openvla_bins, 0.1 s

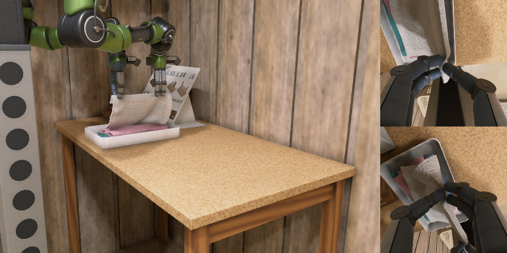R -119 -131 1365, 0 98 21, 28 20 -94, 0, tips 0 -8 143, 12 9 146, -12 10 146. L -255 -115 1287, -1 97 24, 38 23 -90, 0, tips 0 7 143, 12 -10 146, -12 -9 146. Base. Camera 1167, 1 -97 -22

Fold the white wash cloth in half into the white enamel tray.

129 131 128 128 128 128 0 128 128 128 128 128 128 128 128 128 127 129 129 128 128 128 0 128 128 128 128 128 128 128 128 128 128 128 128
